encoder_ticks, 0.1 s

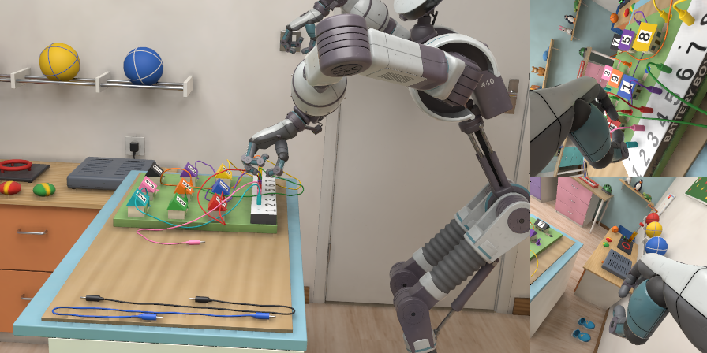R joints 157 94 -97 129 86 -85 34, 525 -450 401, 0 0 -100, 100 0 0, 8, tips 24 39 134, 26 79 135, 9 55 93. L joints -37 130 47 140 36 -85 75, 583 248 135, 12 53 -84, -97 22 0, 10, tips 24 -37 133, 26 -80 135, 9 -54 93. Torso joints 411. Base. Camera 419 2121 688, 8 -96 -28, -99 -9 5
3829,3123,947,3512,3029,1082,2440,8,24,39,134,26,79,135,9,55,93,1622,3524,2585,3640,2457,1080,2904,10,24,-37,133,26,-80,135,9,-54,93,411,0,0,2048

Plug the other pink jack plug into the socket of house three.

3827,3123,945,3513,3027,1084,2440,8,24,38,133,26,78,136,9,54,93,1646,3510,2605,3648,2492,1075,2878,8,24,-38,132,26,-77,134,8,-54,93,412,0,0,2048
